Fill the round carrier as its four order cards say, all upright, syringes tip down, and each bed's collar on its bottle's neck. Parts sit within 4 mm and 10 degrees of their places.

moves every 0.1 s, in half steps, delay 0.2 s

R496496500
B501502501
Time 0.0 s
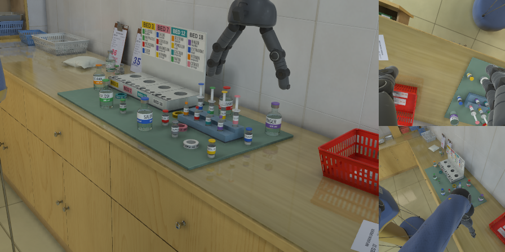C520 R531559499499600499418500557152t500408677i515590678m485590678e491437404

B504508505
B508516511
B512524516
B515532520
B519540524
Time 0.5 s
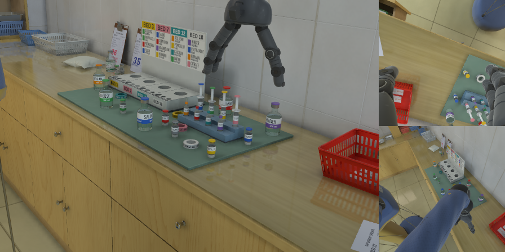C520 R528559507499600500416499555152t500408677i515590678m485590678e491437410

B522546529
R498498500 B524551533
B525555535
B527558537
B528561539
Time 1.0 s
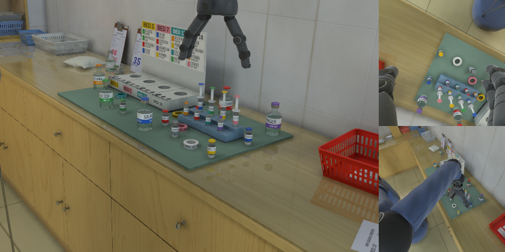C520 R511559552499600499411499546152t500408677i515590678m485590678e485437448

B529563540
B529563540
B528561539
B527559538
B526556536
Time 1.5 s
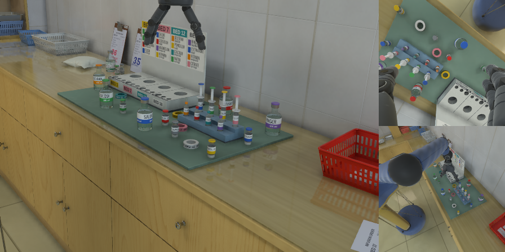C520 R480559609499600499405500532152t500408677i515590678m485590678e470437501

B524552533
B522546529
B519539525
B516533521
B512526517
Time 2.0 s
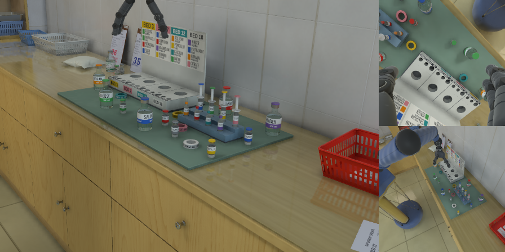C520 R448559653500600499402500520152t500408677i515590678m485590678e451437546

B508517512
B505509506
hold
hold
hold
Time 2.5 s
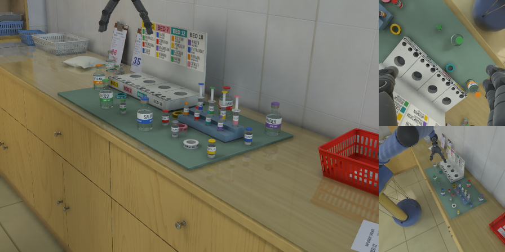C520 R435559668500600499401500515152t500408677i515590678m485590678e441437565

hold
hold
R496500500
R498514498e502522500
R498530498e502538498
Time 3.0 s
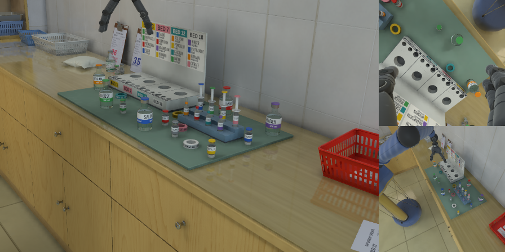C520 R435559668499600499401500515152t500408677i515590678m485590678e441437565

R498542498e504550500
R498546498e506550502
R498544498e504548502
R496538498e502546500
R496534498e502546500
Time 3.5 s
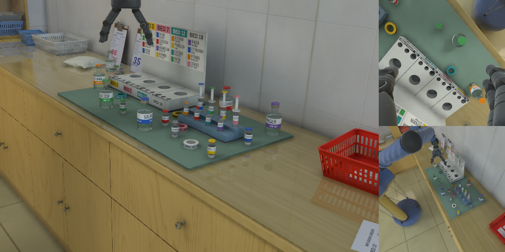C520 R436570668499600499401499515152t500408677i515590678m485590678e442446566

R498534498e502544500
R498528498e500540500
R498514498e498528498
hold
hold
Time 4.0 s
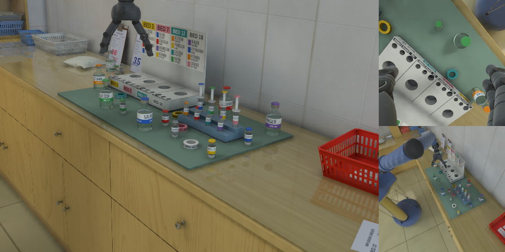C520 R436579668499600499401499515152t500408677i515590678m485590678e442457565

R496498500
hold
Rt500501500i500499500m500499500
R498486498502504500500t500510500i500490500m500490500
R498468496506510502500t500512500i500488500m500488500
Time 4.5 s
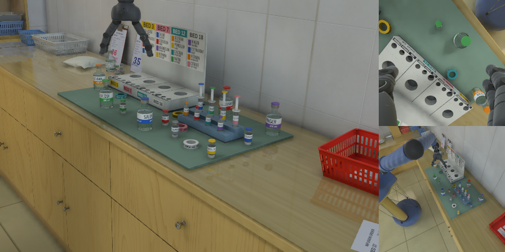C520 R435579668499600499401500515152t500408677i515590678m485590678e441458565

R496448494512516504500t500511499i500489499m500489499
R496432496516522504500t500502501i500499501m500499501
R498422496516526504500t500495500i500500499m500500499
R498422496516526504500t500500499i500498500m500498500
R498434498514522504500t500503499
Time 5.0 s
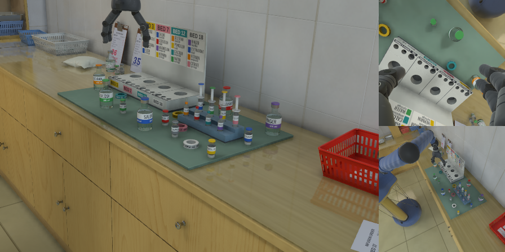C520 R435568668497600509404495529136t500420677i515579679m485579679e438457555

R498450498512516504500t500505500i500499500m500499500
R498470500506510502500t500512502i500491501m500491501
Rt500501500i500500499m500500499
R498496500500500500500t500507501i500494501m500494501
Rt500496499i500504500m500504500
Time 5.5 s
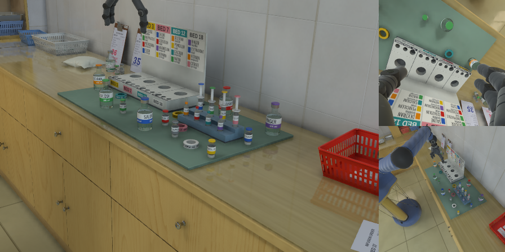C520 R435554668497598519410489543123t500427678i515572679m485572679e434456542

Ri500503500m500503500
hold
R496496498
R494494498
hold
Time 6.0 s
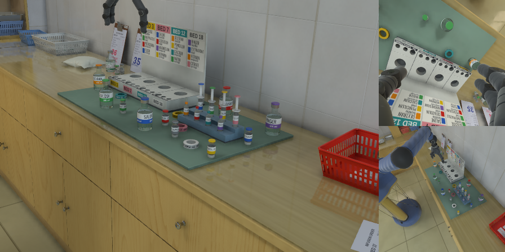C520 R436554668496598519410488543129t500424677i515575679m485575679e434456542

R494496498
hold
hold
R506500492498502500500t500504500i500499500m500499500
R516502484496506500500t500513500i500490500m500490500
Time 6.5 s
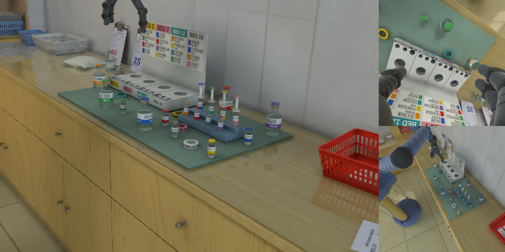C520 R435554668496598519410489543129t500424677i515575678m485575678e434456542

R531506473494512500500i500489500m500489500
R547512459490518502500i500489500m500489500
R559516450486524502500t500504500i500489500m500489500e492482506
R570520444482528499500t500503500i500489500m500489500e488472514
R574520440482532497500t500505500i500489500m500489500e475450521
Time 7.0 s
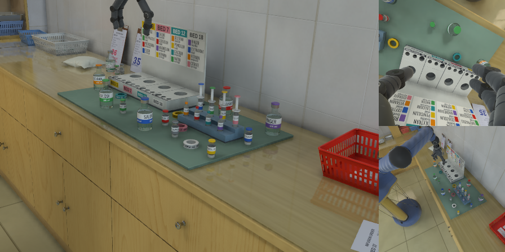C520 R442556662497599514414490551106t500436677i515565678m485565678e433455541

R574520438486534498500t500507500i500489500m500489500e477456517
R574518436490534498500t500508500i500488500m500488500e490482502
R576520436494534498500t500508500i500488500m500488500
R578520434496534498500t500508500i500488500m500488500
R576520436498536498500t500511500i500495500m500495500
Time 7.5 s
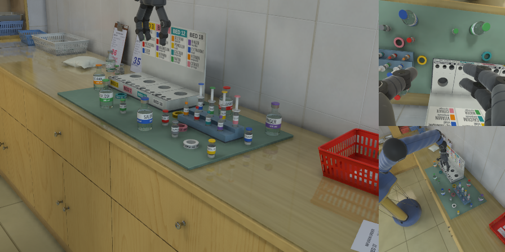C520 R465563644499600501436498577078t500445677i515546678m485546678e428445544

R574520436500536498500t500512500i500494500m500494500
R574522438500534498500t500512500
R574522436500534498500t500503499i500495499m500495499
R574520436498534498500t500510498i500490498m500490498
R574520436498534498500t500503499i500498499m500498499
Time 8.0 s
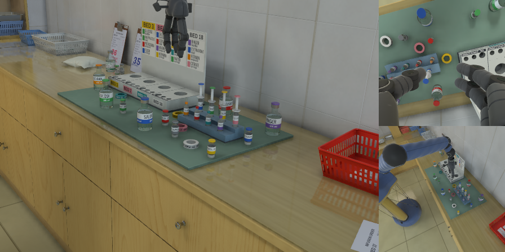C520 R484569628499600501462499592054t500460677i515536679m485536679e428449538

R574522438500536498500t500509498i500495499m500495499
R576524438500536498500t500498501i500505501m500505501
R576526438500534498500
R574526438498534498500
R572528440498532496500
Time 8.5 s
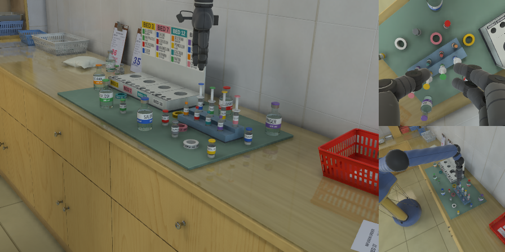C520 R507577610498600501498499600043t500466676i515531678m485531678e431455535

R570530442500530496500
R568530444500528498500
R559530450498524498500
R549530457498520498500
R533522473500514498500
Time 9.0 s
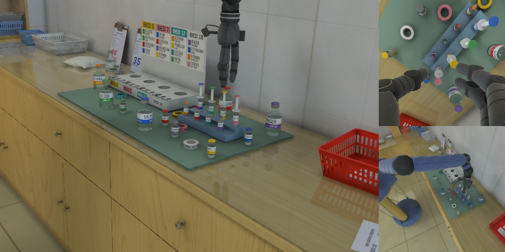C520 R527586593499600501527500596048t500464677i515534678m485534678e436464536

R516512484500508498500
R504502494
hold
R498498500
hold
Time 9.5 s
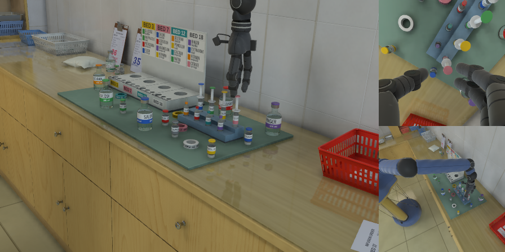C520 R534591588500600500536500593048t500464677i515534678m485534678e439469538

hold
hold
R496498502
R498498502
hold
R498496500
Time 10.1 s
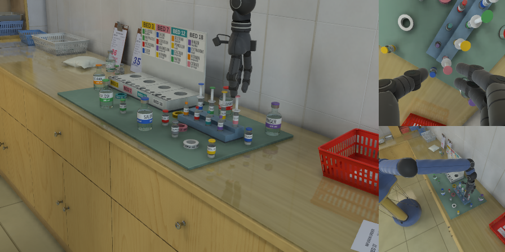C520 R534591588500600500536500593048t500464677i515534678m485534678e439469538

hold
hold
R498500504t500505500i500495500m500495500
R498506508
R500522510t500505500i500495500m500495500
R500540508t500505500i500495500m500495500
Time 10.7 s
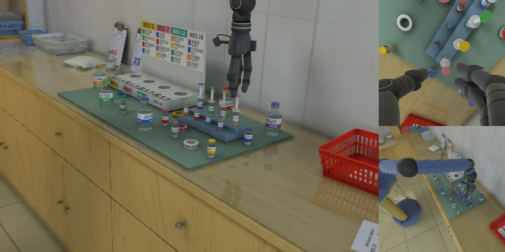C520 R534591589500600500536500593046t500465677i515533678m485533678e439470539

R498562504t500505500i500495500m500495500
R496574500t500505500i500495500m500495500
R496566500t500505500i500495500m500495500
R498546498t500505500i500495500m500495500
R496526500t500505500i500495500m500495500
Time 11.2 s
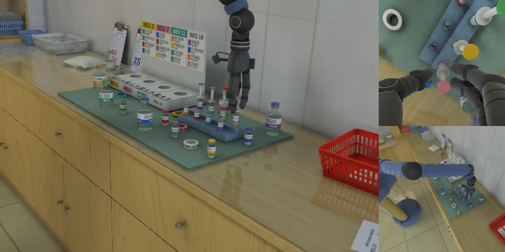C520 R535607590499600500536500593028t500474676i515525678m485525678e443477540

R496512498t500505500i500495500m500495500
Rt500505500i500495500m500495500
R498498500t500505500i500495500m500495500
Rt500505500i500495500m500495500
Rt500505500i500495500m500495500
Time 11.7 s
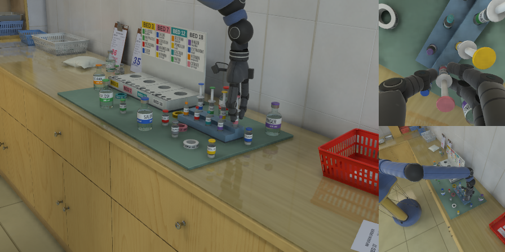C520 R535613590500600500535500594015t500481676i515518678m485518678e444480540

Rt500499500i500495500m500499500
Rt500499500i500495500
Ri500494500
R498494498t500504499i500499499m500497499
R498482498t500507497i500498498m500495498
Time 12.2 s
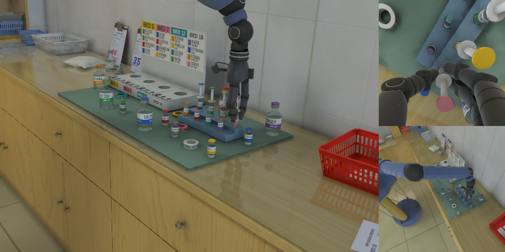C520 R535613590500600500535500593007t500483677i515511678m485515679e444480541

R498462500t500510496i500496497m500492497
R496430500t500507497i500496498m500493497
R494404500500502500500t500506498i500497499m500493498
R478394499
R460396501t500506498
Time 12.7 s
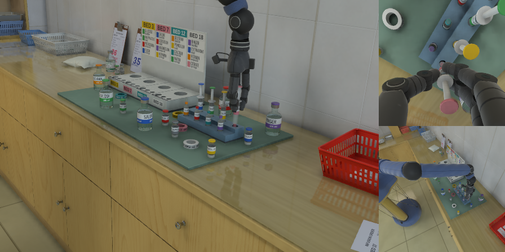C520 R535603590500600500536500593004t500486676i515509677m485514678e442476540

R442406510t500508497i500496499m500492497
R427420524i500495498m500491496
R419438540502500500500
R416452552m500490496
R416470564504500502500t500509497
